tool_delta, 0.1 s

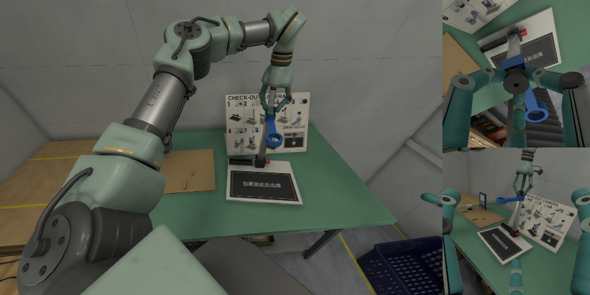R 465 251 187, -70 -9 71, 64 35 68, 142, tips 0 -82 147, 71 41 147, -71 41 147. L 179 287 532, 2 100 -1, 100 -2 6, 27, tips 0 21 146, 16 -14 145, -21 -6 146. Base. Head 41 41. Camera 598, 0 66 75, 100 0 0

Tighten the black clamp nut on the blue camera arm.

R500500500t500500500m500500500 L499499499500500502485t499490496i491512494m517503493 B500500500 E500500
